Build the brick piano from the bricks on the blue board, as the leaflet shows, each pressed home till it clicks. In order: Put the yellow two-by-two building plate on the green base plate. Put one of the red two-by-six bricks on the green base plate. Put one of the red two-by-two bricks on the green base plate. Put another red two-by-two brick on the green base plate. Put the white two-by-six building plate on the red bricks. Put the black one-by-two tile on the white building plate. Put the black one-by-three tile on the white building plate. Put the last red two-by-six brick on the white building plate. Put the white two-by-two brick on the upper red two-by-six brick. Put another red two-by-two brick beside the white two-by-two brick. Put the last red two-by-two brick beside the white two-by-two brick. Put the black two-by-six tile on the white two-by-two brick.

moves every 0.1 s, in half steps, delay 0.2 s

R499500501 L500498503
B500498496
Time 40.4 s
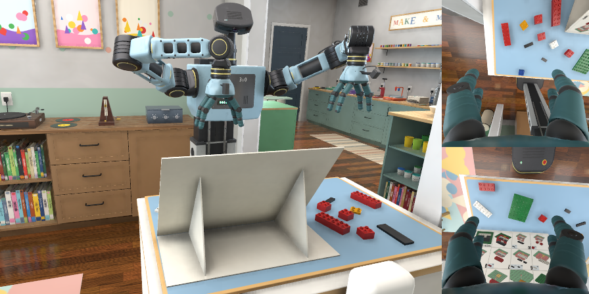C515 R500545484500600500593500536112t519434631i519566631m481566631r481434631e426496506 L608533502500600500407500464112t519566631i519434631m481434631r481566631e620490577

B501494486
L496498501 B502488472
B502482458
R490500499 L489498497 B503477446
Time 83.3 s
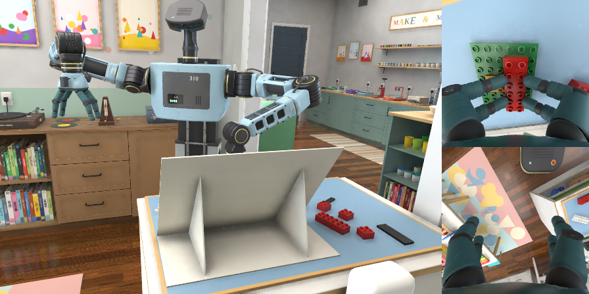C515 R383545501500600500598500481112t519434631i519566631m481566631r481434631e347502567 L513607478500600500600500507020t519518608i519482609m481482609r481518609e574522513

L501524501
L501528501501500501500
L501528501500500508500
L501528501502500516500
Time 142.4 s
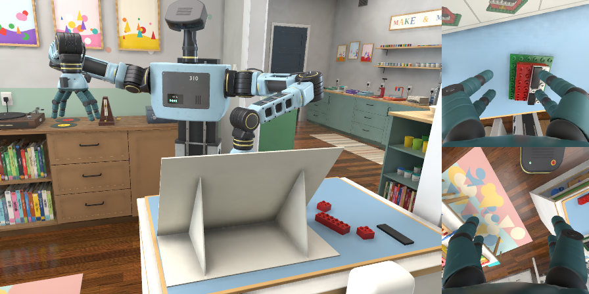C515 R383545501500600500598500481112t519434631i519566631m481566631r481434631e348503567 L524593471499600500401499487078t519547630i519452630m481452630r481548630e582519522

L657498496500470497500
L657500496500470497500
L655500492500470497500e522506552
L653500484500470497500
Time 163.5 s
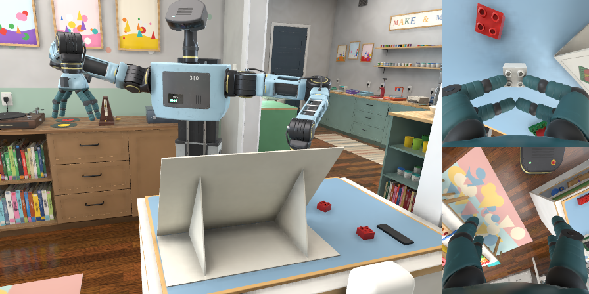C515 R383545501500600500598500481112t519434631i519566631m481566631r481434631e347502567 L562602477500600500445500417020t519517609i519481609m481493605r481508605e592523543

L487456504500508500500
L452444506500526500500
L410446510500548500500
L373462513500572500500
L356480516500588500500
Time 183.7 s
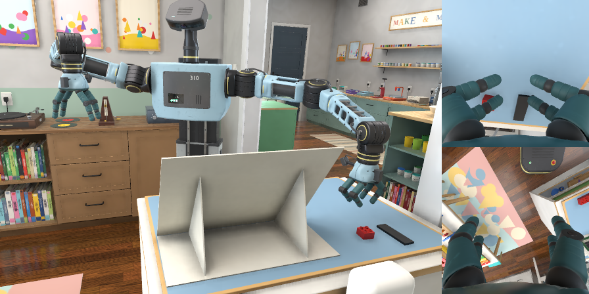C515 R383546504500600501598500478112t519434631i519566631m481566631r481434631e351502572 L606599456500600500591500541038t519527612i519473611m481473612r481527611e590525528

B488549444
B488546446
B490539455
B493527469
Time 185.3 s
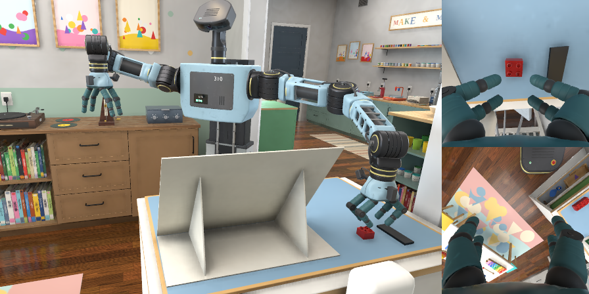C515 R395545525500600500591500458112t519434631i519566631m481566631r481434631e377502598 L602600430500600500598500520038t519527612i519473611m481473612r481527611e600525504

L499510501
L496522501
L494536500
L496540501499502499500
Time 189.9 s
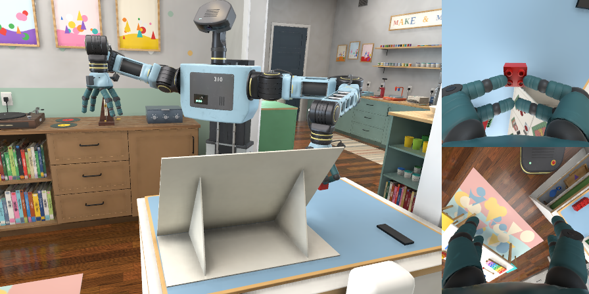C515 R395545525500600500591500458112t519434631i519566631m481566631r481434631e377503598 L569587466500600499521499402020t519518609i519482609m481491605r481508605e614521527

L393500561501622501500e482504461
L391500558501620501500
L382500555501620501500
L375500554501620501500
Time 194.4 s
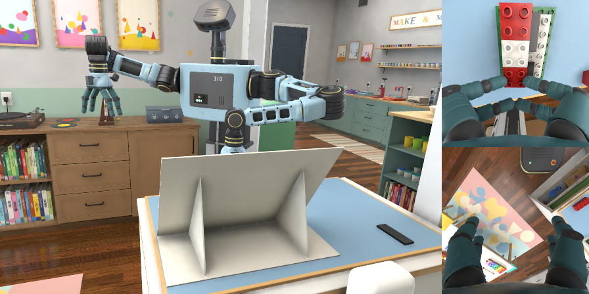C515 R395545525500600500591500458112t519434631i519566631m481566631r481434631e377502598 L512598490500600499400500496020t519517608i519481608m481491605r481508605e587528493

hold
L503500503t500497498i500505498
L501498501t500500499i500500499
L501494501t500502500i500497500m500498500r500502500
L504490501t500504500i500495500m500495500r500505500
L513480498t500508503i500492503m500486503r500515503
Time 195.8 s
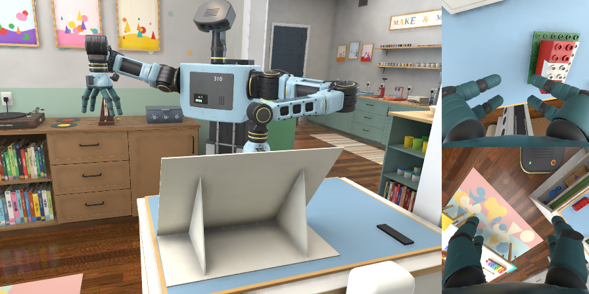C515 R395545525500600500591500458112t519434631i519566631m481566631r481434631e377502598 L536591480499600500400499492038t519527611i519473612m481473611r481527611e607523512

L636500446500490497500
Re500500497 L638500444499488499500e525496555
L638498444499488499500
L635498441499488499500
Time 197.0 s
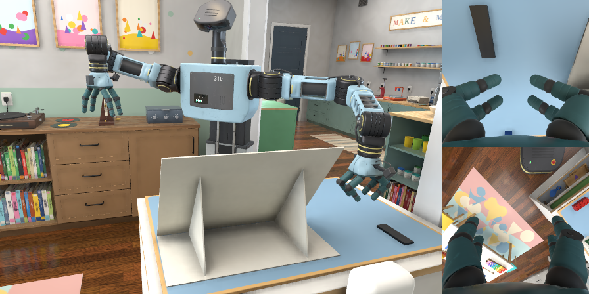C515 R396545525500600500591500458112t519434631i519566631m481566631r481434631e377503598 L607592446499600501404499473038t519527611i519473612m481473611r481527611e611521519

L562548457497496497500
L532550475
L513542490
L501526499
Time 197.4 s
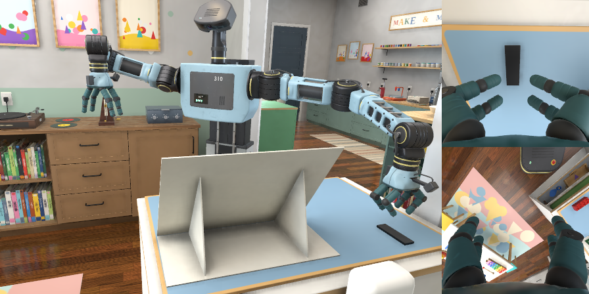C515 R396545524500600500591500458112t519434631i519566631m481566631r481434631e377503598 L622598436498600501404499470038t519527611i519473612m481473611r481527611e604525508

hold
hold
hold
hold
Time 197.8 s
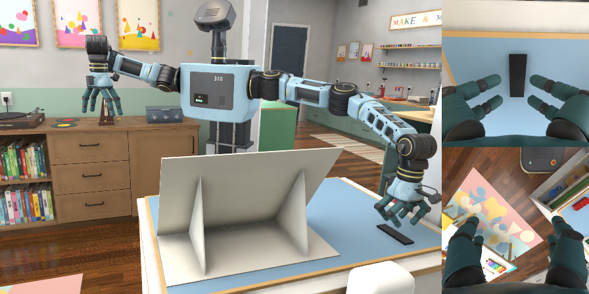C515 R396545525500600500591500458112t519434631i519566631m481566631r481434631e377503598 L623603436499600500405499470038t519527611i519473612m481473611r481527612e603527507

hold
L496498501
L496496501
hold
hold
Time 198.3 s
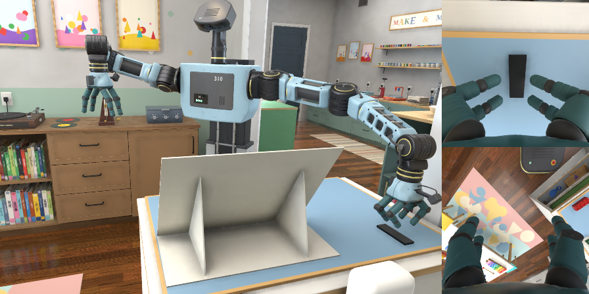C515 R396545525500600500591500458112t519434631i519566631m481566631r481434631e377503598 L623603435500600500405500470038t519527611i519473612m481473611r481527612e603526507

hold
L497512506
L494524509501500499500
L492538509
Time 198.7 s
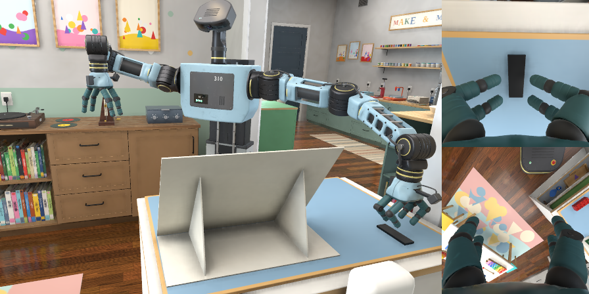C515 R396545525500600500591500458112t519434631i519566631m481566631r481434631e377503598 L623603435500600500405500470038t519527611i519473612m481473611r481527611e603527507

L494542509
L497538506
L499528504
L499516504
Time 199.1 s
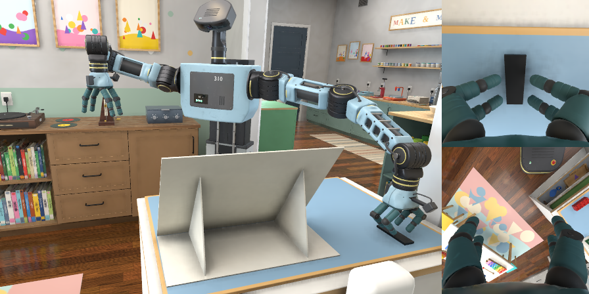C515 R396545524500600500591500458112t519434631i519566631m481566631r481434631e377503598 L622610436500600501405500470038t519527611i519473612m481473611r481527612e601529505

hold
hold
hold
Lt500497498i500503498m500503498r500498498
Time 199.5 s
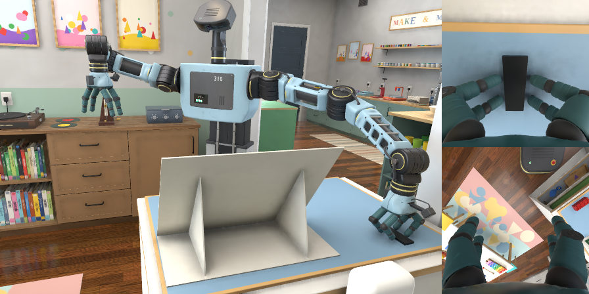C515 R395545525500600500591500458112t519434631i519566631m481566631r481434631e377503598 L622612436500600500405500470038t519527611i519473611m481473611r481527611e601530505

hold
Lt500497498m500503498r500497498
Lt500496499i500503499m500504499r500496499
Lt500495500i500504500m500505500r500496500
Lt500495500i500506500m500505500r500495500
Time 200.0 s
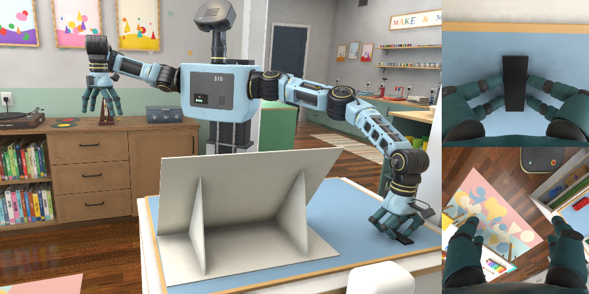C515 R396545524500600500591500458112t519434631i519566631m481566631r481434631e377503598 L622613437500600500405500470031t519523609i519476610m481476609r481524609e601530505

Lt500497500i500505500m500505500r500495500
Lt500499499i500501499m500501499r500499499
Lt500498499i500503498m500503498r500497498
Lt500497498i500504497m500504497r500496497
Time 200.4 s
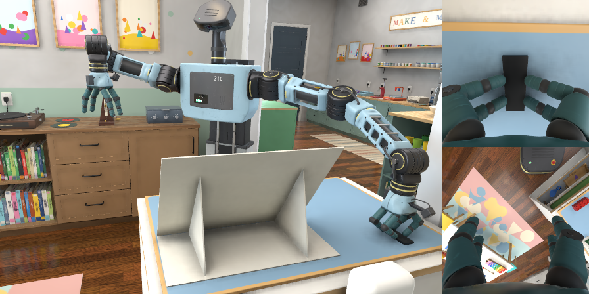C515 R395545525500600500591500458112t519434631i519566631m481566631r481434631e377503598 L622612437500600500405500470021t519518608i519481608m481482608r481519608e601530505

hold
L499494501t500498499r500498499
L499488501t500498500i500504499m500504499r500497499
L500478500t500497499m500504498
L500470503i500504498m500505498r500495498
L499468504
L499472504
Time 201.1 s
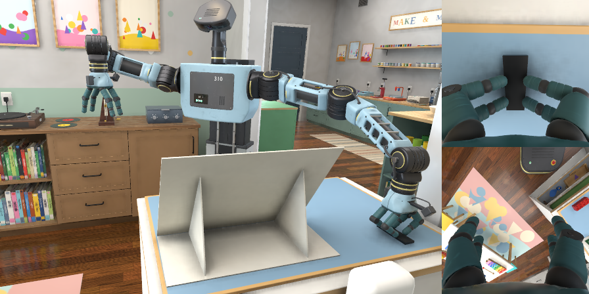C515 R396545524500600500591500458112t519434631i519566631m481566631r481434631e377503598 L622610436500600500405500470020t519518608i519482608m481482608r481518608e602528506

L499482501
hold
hold
hold
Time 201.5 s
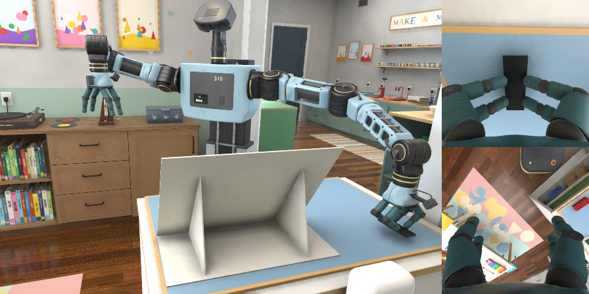C515 R396545525500600500591500458112t519434631i519566631m481566631r481434631e377503598 L622606436500600500405501470020t519518608i519482608m481482608r481518608e603527507

hold
L499474504
L494452506
L478438517500502500500
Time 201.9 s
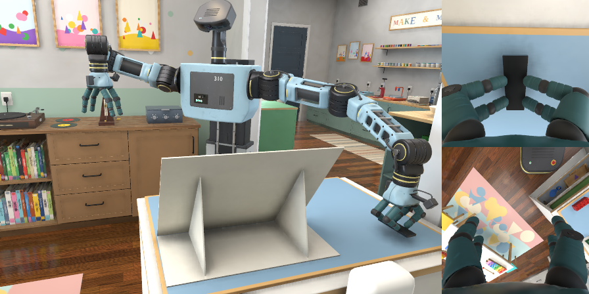C515 R396545524500600500591500458112t519434631i519566631m481566631r481434631e377503598 L622605436500600500405501470020t519518608i519482608m481482608r481518608e603527507

L458438532500504500500
L438446543500504500500
L426456551501506501500
L416468555501506501500
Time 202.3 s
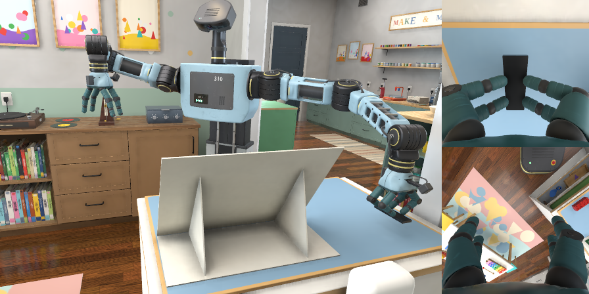C515 R396545525500600500591500458112t519434631i519566631m481566631r481434631e377503598 L616595440501600500404501472020t519518608i519482608m481482608r481518608e609523515

L408478561501506501500
L398486568501508501500
L389494577503508503500
L378498582503510503500e513496530
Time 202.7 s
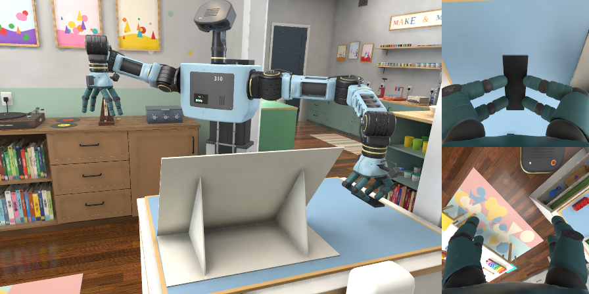C515 R396545524500600501591500458112t519434631i519566631m481566631r481434631e377502598 L600590450501600499403501476020t519518608i519482608m481482608r481518608e614520524

L370500583501512504500e507500521
L361500577500512503500e500504500
L355500569501512501500e491506478
L351500559503512503500
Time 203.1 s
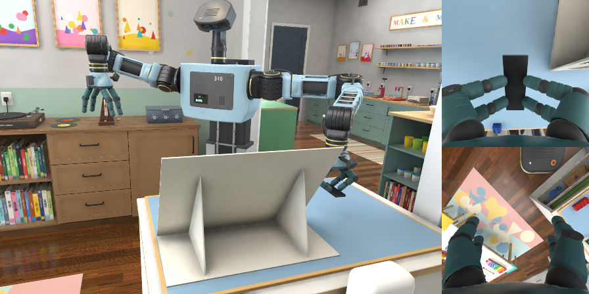C515 R396545525500600500591500458112t519434631i519566631m481566631r481434631e377503598 L578590464501600499402501482020t519518608i519482608m481482608r481518608e615519529

L347500549503512503500
L344500540503512503500
L342500533501512501500
L345500528500510503500
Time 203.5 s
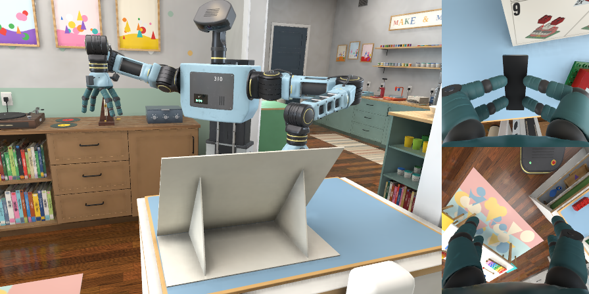C515 R395545525500600500591500458112t519434631i519566631m481566631r481434631e377503598 L551590472501600499401501490020t519518608i519482608m481482608r481518608e611521518

L349502523500510503500e411524397
L366504520
L386506517500506503500
L421510512
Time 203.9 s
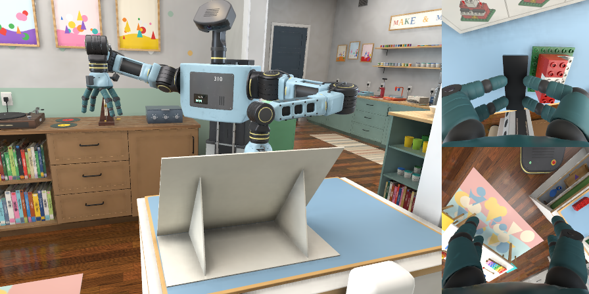C515 R395545525500600500591500458112t519434631i519566631m481566631r481434631e377503598 L524590476501600500400501495020t519518608i519482608m481482608r481518608e596526500

L452512509
L477510506
L492508503
hold
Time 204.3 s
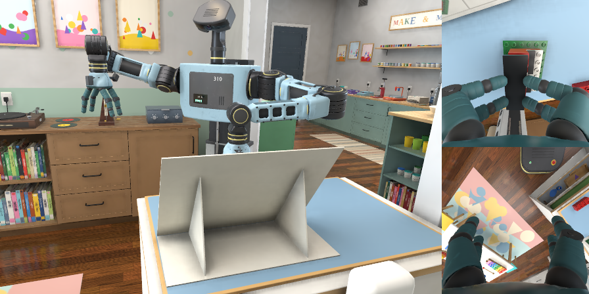C515 R395545525500600500591500458112t519434631i519566631m481566631r481434631e377503598 L513592477500600500400500497020t519518608i519482608m481482608r481518608e588528493

hold
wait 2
L500498503
L500500503
L501504501
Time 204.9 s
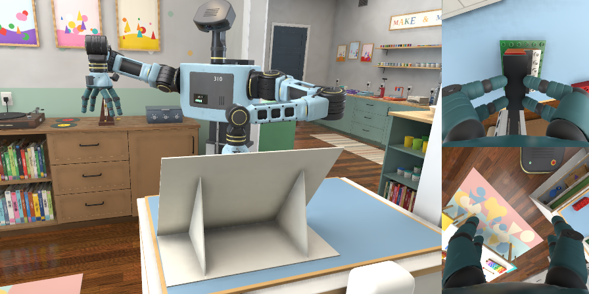C515 R395545525500600500591500458112t519434631i519566631m481566631r481434631e377503598 L513593477500600500400500497020t519518608i519482608m481482608r481518608e587529493

L501508501500498500500
L501510501
L501508501
L501506501
hold
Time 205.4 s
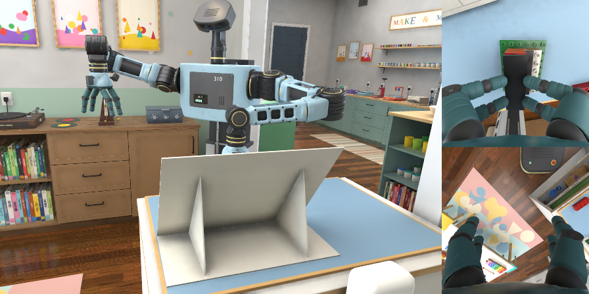C515 R395545525500600500591500458112t519434631i519566631m481566631r481434631e377503598 L513595477500600500400500496020t519518608i519482608m481482608r481518608e587529493

hold
hold
L500498500i500504499m500506497r500495497
L500494500
L500496500
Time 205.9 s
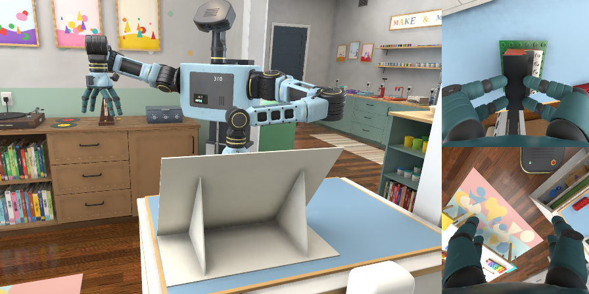C515 R395545525500600500591500458112t519434631i519566631m481566631r481434631e377503598 L513595477500600500400500496020t519518608i519482608m481482608r481518608e587529493

L501502501
L501512501
L501518501
L501522501
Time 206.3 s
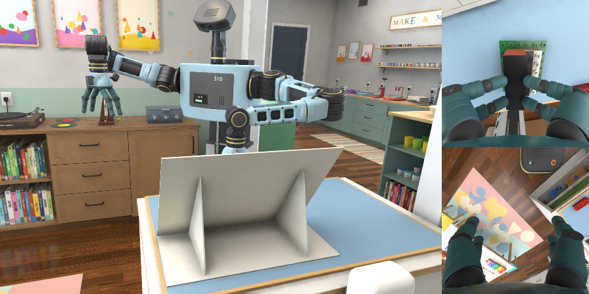C515 R395545525500600500591500458112t519434631i519566631m481566631r481434631e377503598 L513595477500600500400500496020t519518608i519482609m481482609r481518608e587529493

L501526501
L501530501i500505498m500505498
L501534501503500497500
L504530501501500490500i500505498r500496499
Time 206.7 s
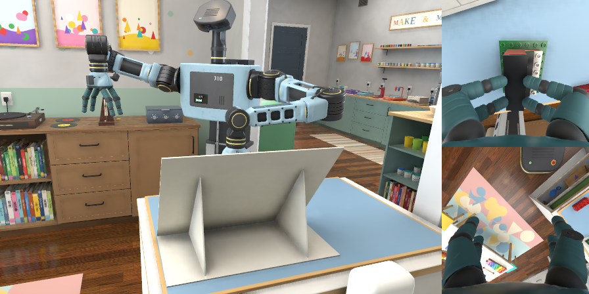C515 R395545525500600500591500458112t519434631i519566631m481566631r481434631e377503598 L512596477499600499400499496020t519518607i519481608m481481608r481518607e587530493

L503528503503500483500
hold
L504528501503500494500
L504528501502500513500
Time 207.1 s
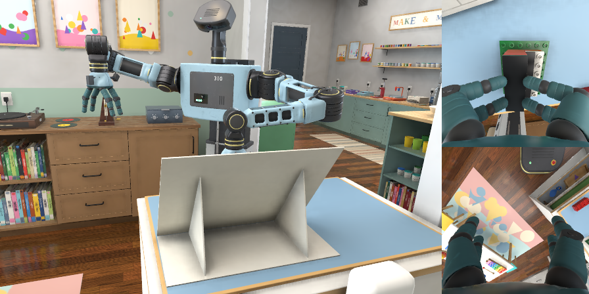C515 R395545525500600500591500458112t519434631i519566631m481566631r481434631e377503598 L512596477505600499400505496020t519517607i519481608m481481607r481517606e584530491

L504528501500500528500
L504526501500500525500
hold
L501518501503500497500
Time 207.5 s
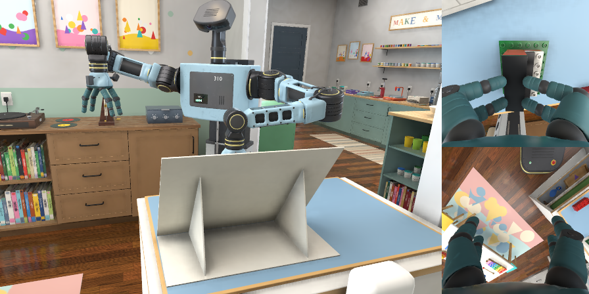C515 R395545525500600500591500458112t519434631i519566631m481566631r481434631e377503598 L512596477496600499400496496020t519518607i519481606m481481606r481518607e589530494

L501510501503500486500
L501504501503500486500
L501498501
hold
